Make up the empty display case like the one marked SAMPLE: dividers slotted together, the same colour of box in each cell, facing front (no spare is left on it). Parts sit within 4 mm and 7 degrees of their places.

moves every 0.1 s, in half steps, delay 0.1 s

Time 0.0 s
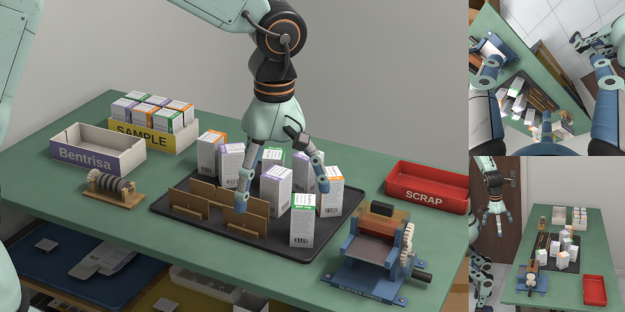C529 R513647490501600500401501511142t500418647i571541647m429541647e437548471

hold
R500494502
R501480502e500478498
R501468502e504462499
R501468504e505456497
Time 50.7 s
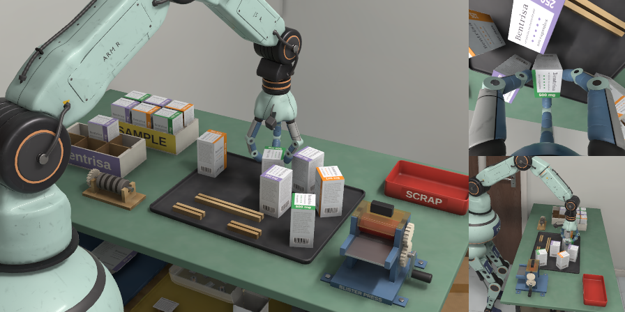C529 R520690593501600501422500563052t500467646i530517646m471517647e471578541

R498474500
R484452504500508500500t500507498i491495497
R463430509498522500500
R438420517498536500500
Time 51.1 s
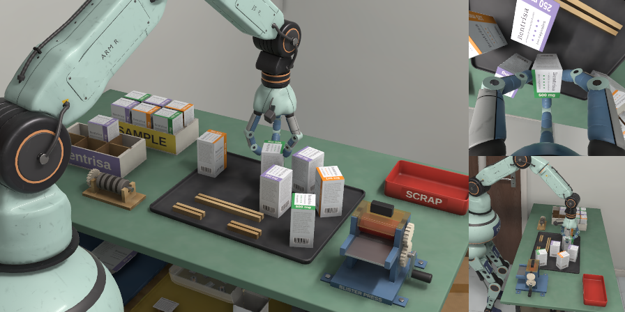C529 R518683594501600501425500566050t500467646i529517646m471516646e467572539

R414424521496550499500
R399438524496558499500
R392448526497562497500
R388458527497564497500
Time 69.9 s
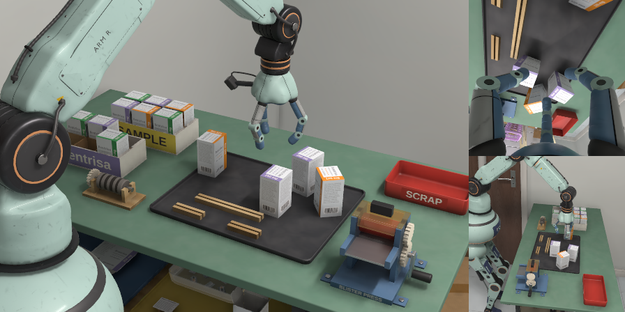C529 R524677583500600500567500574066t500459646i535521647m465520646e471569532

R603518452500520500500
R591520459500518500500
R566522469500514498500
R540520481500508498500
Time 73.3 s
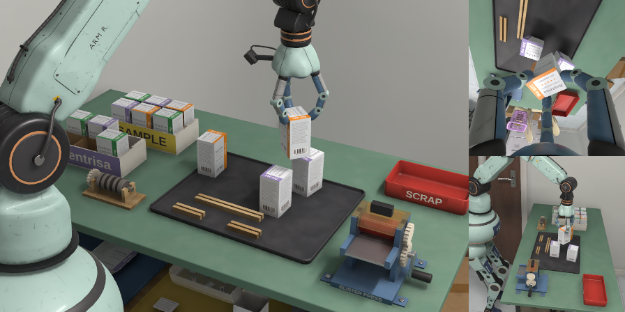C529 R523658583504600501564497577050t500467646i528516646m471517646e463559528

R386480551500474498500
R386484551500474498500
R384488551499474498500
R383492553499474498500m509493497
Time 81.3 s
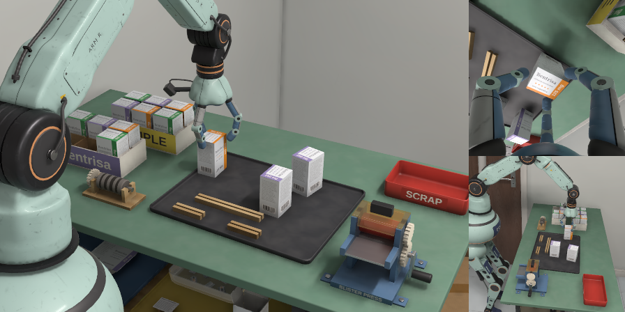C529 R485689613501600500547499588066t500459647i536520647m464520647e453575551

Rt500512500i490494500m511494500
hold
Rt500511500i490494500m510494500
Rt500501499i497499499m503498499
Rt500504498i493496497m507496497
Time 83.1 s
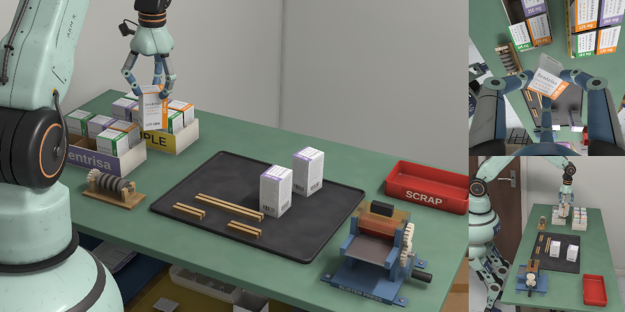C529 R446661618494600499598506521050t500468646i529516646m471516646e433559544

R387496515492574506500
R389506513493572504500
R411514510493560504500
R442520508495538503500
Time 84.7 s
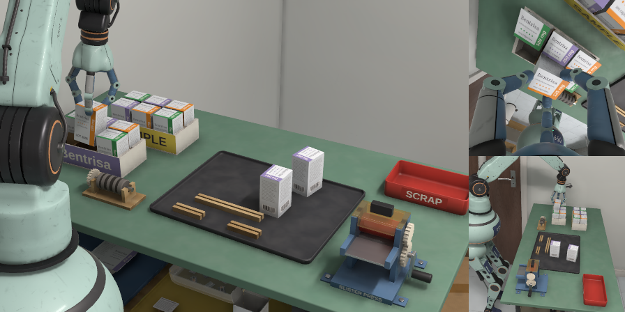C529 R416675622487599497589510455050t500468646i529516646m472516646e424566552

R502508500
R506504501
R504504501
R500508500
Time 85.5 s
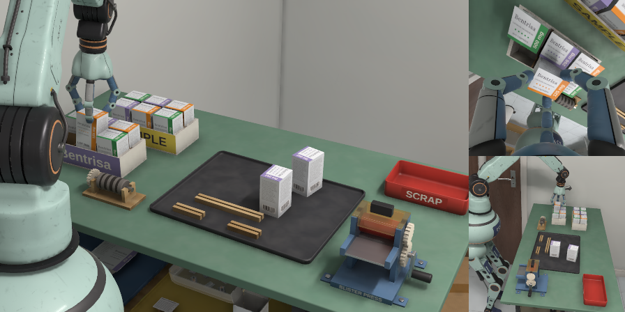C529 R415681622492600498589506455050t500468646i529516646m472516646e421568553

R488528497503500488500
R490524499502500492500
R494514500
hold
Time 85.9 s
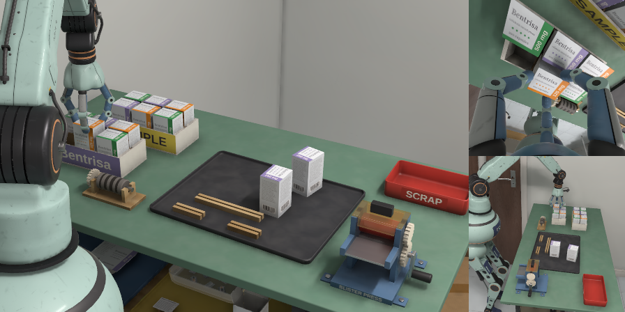C529 R412686622499600499589500455050t500468646i529516646m471516646e418570555

hold
hold
R500500500t500505498i493496498m507496498
Rt500502499i498499499m502499499
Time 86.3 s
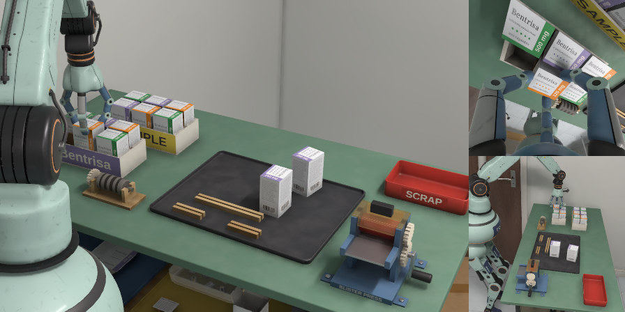C529 R413686622499600500589501455050t500468646i529516646m471516646e418570555

Rt500499500i501501500m499501500
Rt500497500i503502500m497502500
Rt500495500i504502500m496502500
Rt500492500i506504500m494504500
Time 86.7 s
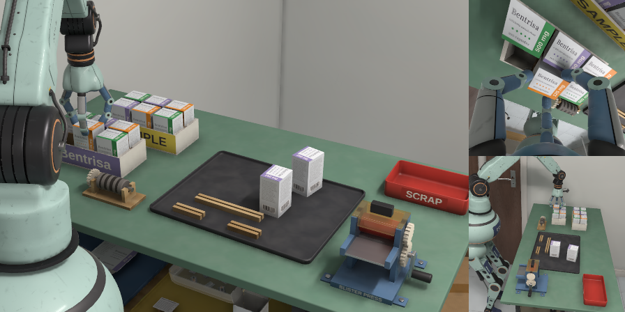C529 R413686622499600500589501455056t500465646i531518646m468518646e418570555

Rt500494500i504503500m496503500
hold
R500498500i501500500
R500484500
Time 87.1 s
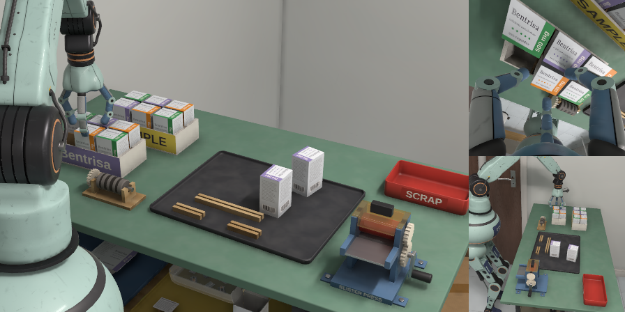C529 R413686622499600500589501455066t500459646i535521646m465520646e418569555

R502472499
R512470495
R528476487500504500500
R556484475500510500500
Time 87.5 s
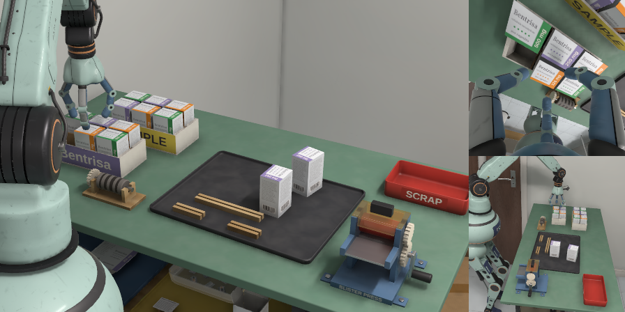C529 R415680621499600500589501454066t500459646i535520646m465520646e420566552

R582490463498514500500
R600490455499516498500
R605492452500518498500
R605494450500518500500
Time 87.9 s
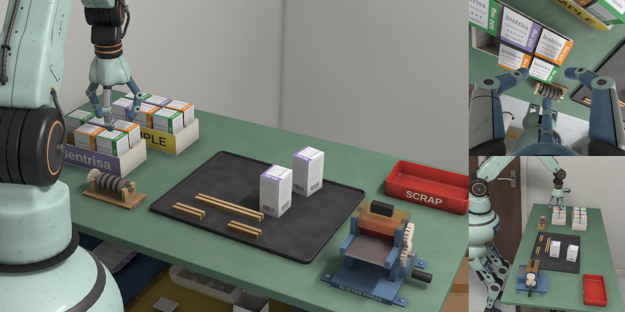C529 R435678611500600500583500444066t500459646i535520646m465520646e429560545

R605496450500518500500
R607496451499518498500
R607498451499518498500
R607496453500518498500
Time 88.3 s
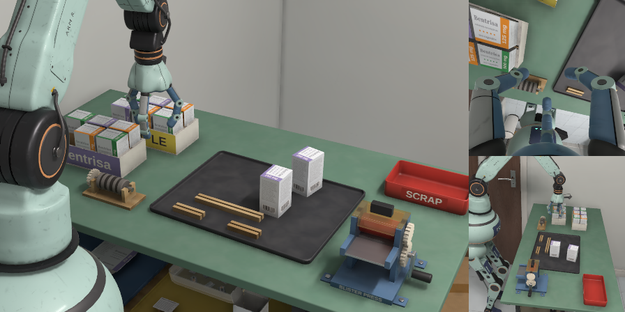C529 R458678600500600500574500433066t500459646i535520646m465520646e439557539

R607498451500518498500
R607500453498516500500
R607500453498516500500
R605502452500518498500
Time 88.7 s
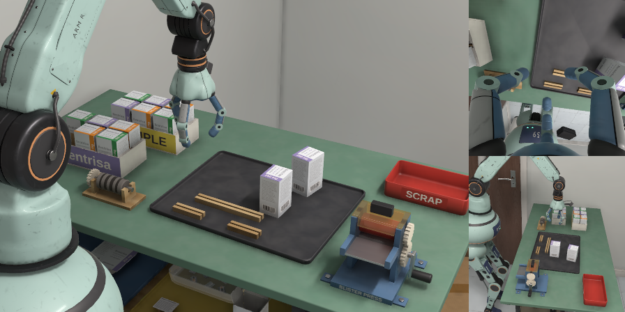C529 R482677590499600500565501424066t500459646i535520646m465520646e450556534

R607502451500518498500
R605504452499518498500
R605508452499518498500
R600512455500516498500
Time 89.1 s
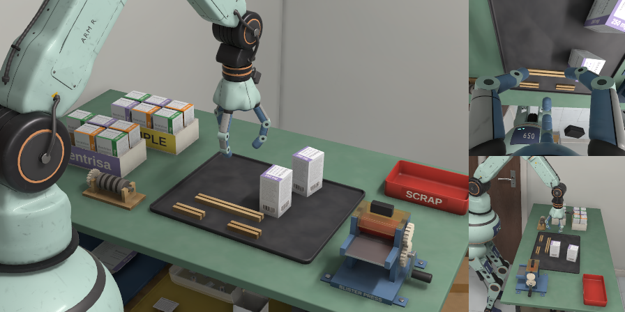C529 R505678579500600500554500416066t500459646i535520646m465520646e460559530

R593516458500516498500
R568518470500512498500
R537518483
R514512493498502500500
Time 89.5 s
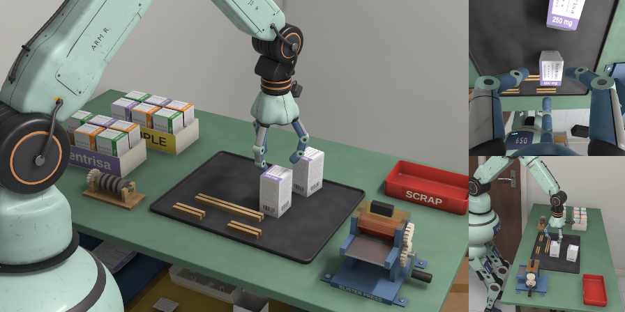C529 R520682571500600501547501412066t500459646i535520646m465520646e469564528

hold
hold
R500514500500500498500
R500528502
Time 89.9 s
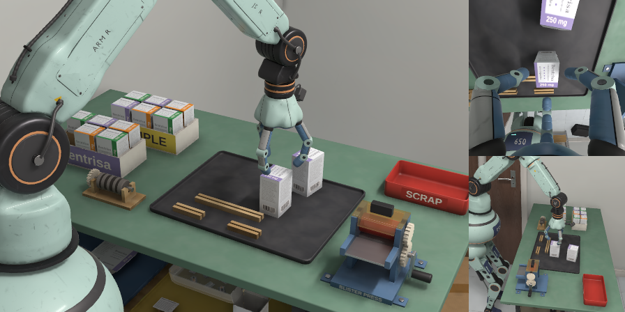C529 R520683571501600500547500411066t500459646i535520646m465520646e469565529

R500532502
R502528500
R500518498
hold
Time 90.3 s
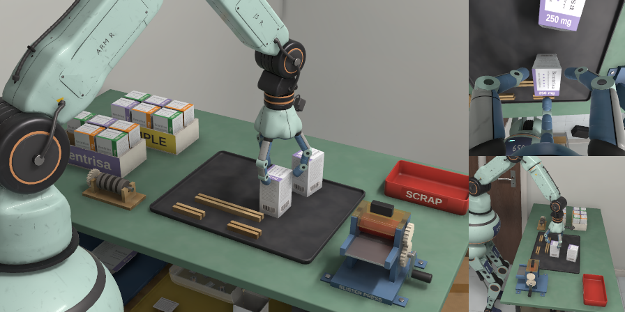C529 R520689571501600500547500411066t500459646i535520646m465520646e471568531

hold
hold
R500500500500498500500t500511500i490495500m510494500
hold
Rt500511500i490495500m510494500
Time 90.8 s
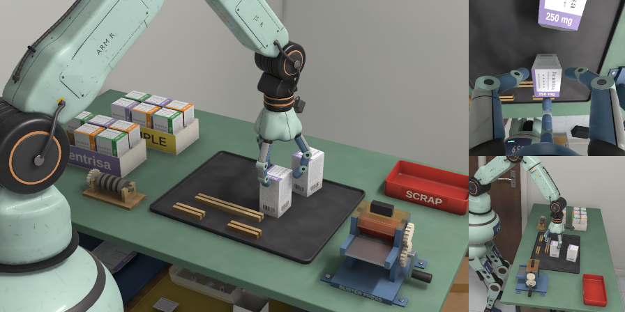C529 R520689571501600500547500412057t500464646i532518646m468518647e471568531

Rt500501500i498499499m502499499
Rt500503498i494496497m506496497
Rt500507497i490494496m511494496
R500492502
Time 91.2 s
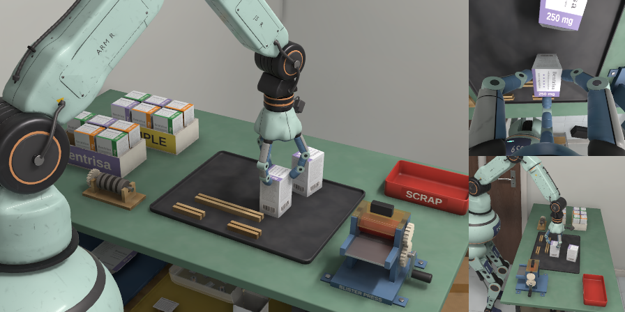C529 R520689571501600500547500412051t500466646i529517646m471516646e471568531

R497476503m509495497
R479458511500492500500
R449446522500480502500
R423442536500468502500
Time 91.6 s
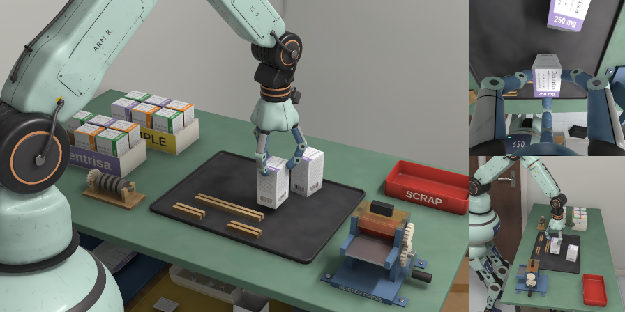C529 R515681574500600500553500415050t500467646i529516646m472516646e466562529

R406448544499462504500
R396456550499458506500
R394462551500458506500
R392466553500456506500
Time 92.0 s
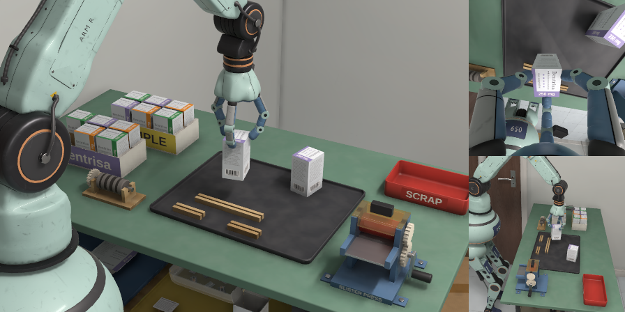C529 R493671585498600500576501435050t500467646i529516646m472516646e454555530

R390470552500456506500
R390472552502456507500
R390474552502454507500
R390476552503454505500
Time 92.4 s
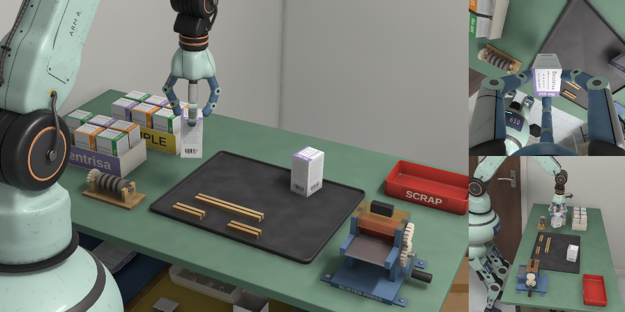C529 R470665596495600499593504464050t500467646i529516646m472516646e443553533

R389480554503456505500
R387482554502456507500
R387484554502454507500
R387486554504454507500
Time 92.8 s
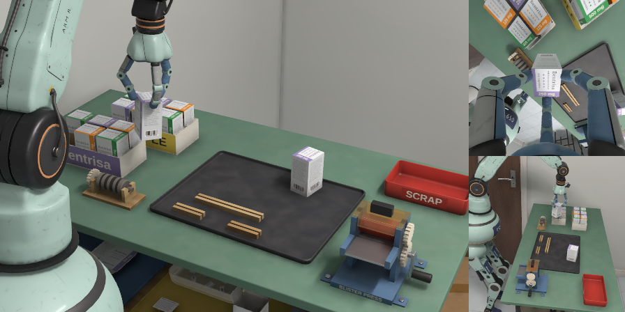C529 R446661608492600499600508497050t500467646i529516646m472516646e434553537

R387488554504456507500i492494497
R387492554504456507500
R389496554505456505500
R392504553505456505500
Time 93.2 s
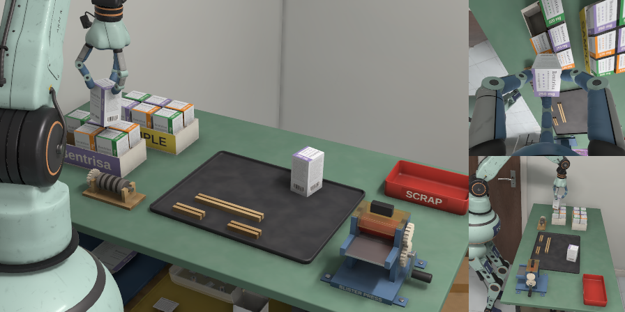C529 R421659620489599498594511531050t500466646i529516646m472516646e425558544

R396512550505458505500
R416520538505466505500
R448526526505478505500
R479520511
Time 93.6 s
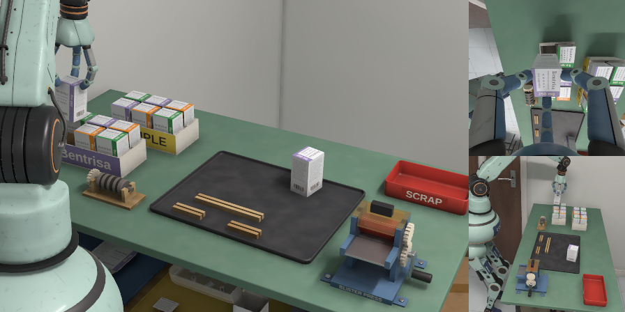C529 R403663629487599498583512554050t500466646i529516646m472516646e418565551

R493508504501498502500
R498502500m508494497
hold
hold
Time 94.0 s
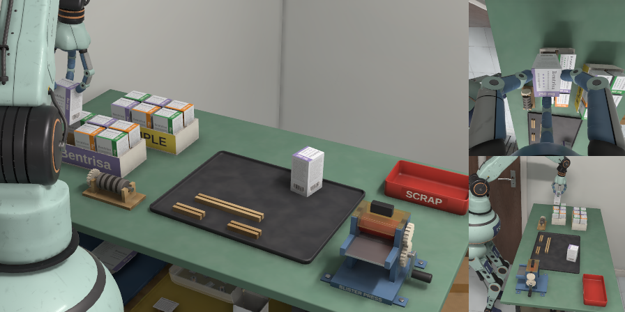C529 R402664629486599498583513555050t500466646i529516646m472516646e417566552

R502514499
R502528499
R502538499498500500500
R500540500
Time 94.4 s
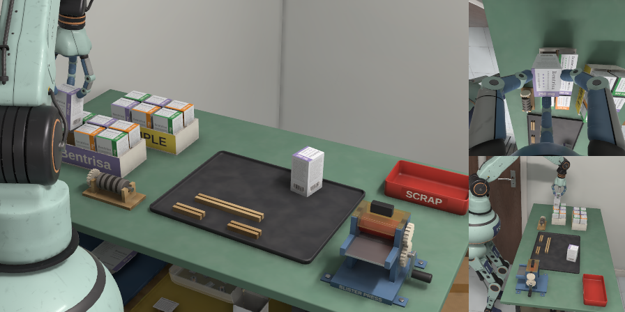C529 R403669629486599498583513555050t500466646i529516646m472516646e418568554

R500536500
R500526500
R500516498
R500512498
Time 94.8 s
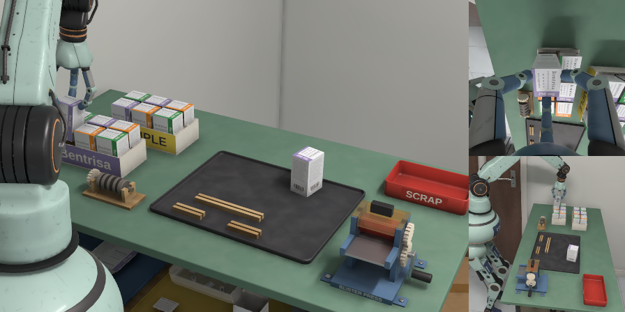C529 R402676629486599497583513555050t500466646i529516646m472516646e417571556

R504506501
R505504503
R504504501
R502508500
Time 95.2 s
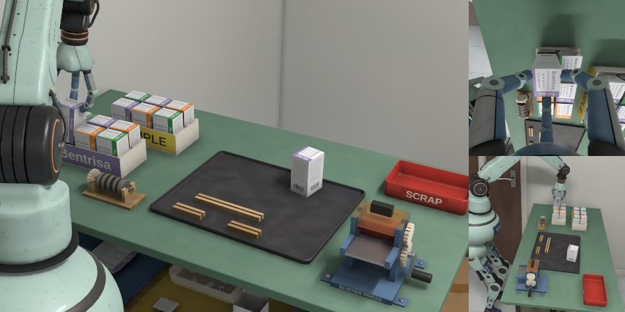C529 R403677629486599497583513555050t500466646i529516646m472516646e418571556

hold
hold
hold
R495508497502500492500
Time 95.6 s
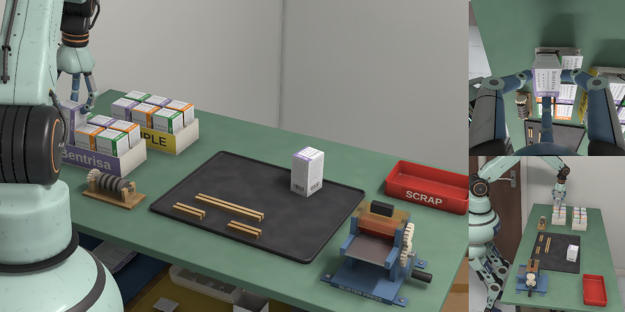C529 R403678629486599497583513555050t500466646i529516646m472516646e418572557

R487518495503500486500
R483524496504500484500
R484528496503500486500
R491530496503500488500
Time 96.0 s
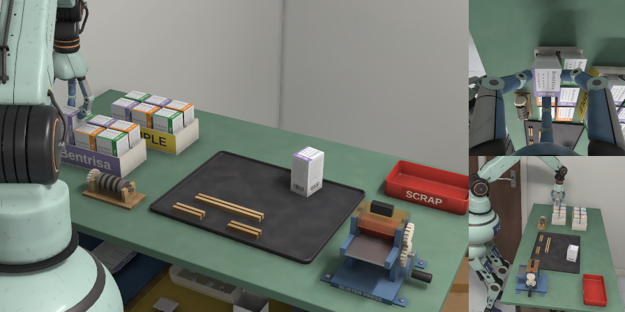C529 R400683629496600500584503555050t500466646i529516646m472516646e413573557

R497526497502500492500
R499516498
hold
Rt500508498i492495498m507494498
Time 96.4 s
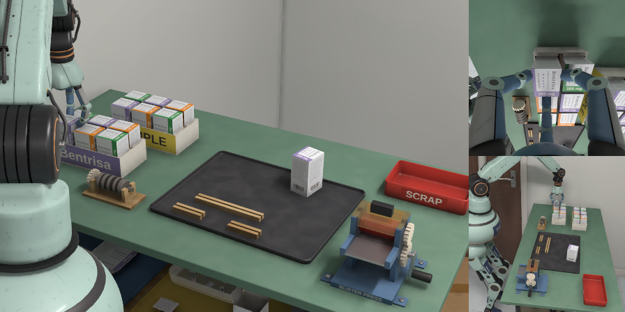C529 R400686628500600501584500555050t500466646i529516646m472516646e412574558

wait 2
Rt500506498i493496498m506495498
Rt500502499i498498499m502498499
Rt500499500i501500500m499501500
Rt500497500i503501500m497502500
Rt500496500i504502500m496503500
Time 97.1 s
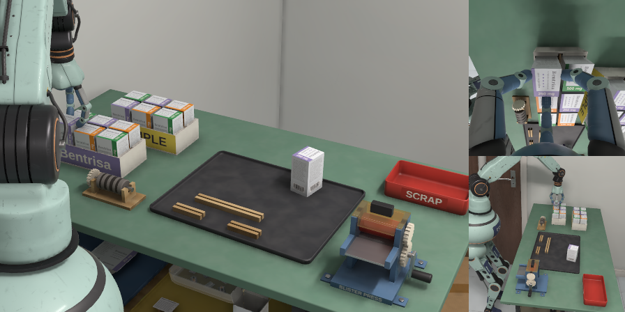C529 R400686628500600501584500555053t500465646i530516646m471516646e412574558

Rt500494500i505504500m494504500
Rt500496500
hold
Rt500499501
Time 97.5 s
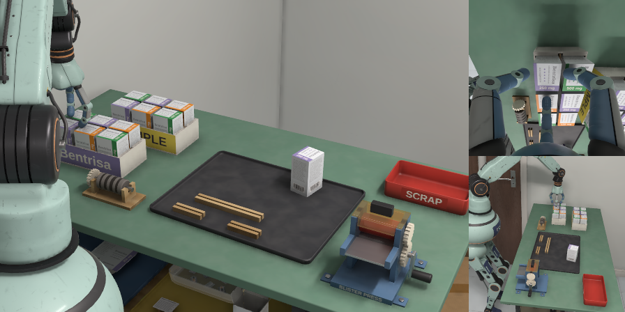C529 R400686628500600501584500555065t500459646i535520646m465520646e412574558

R500486502i501500501
R500470500
R502444492500498500500
R503426478500494500500
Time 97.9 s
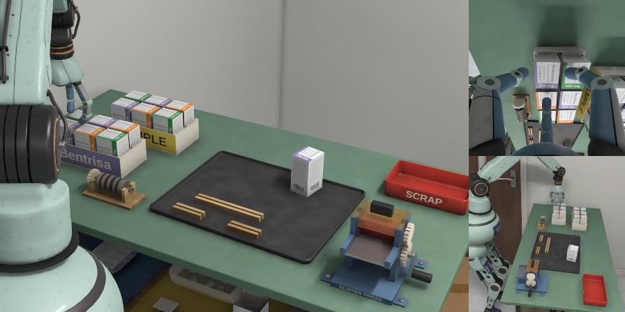C529 R400682628500600501584500555067t500459647i536520647m464520646e412570555

R507422450500486500500
R509432424498480500500
R513448408498476500500
R514466404498474500500
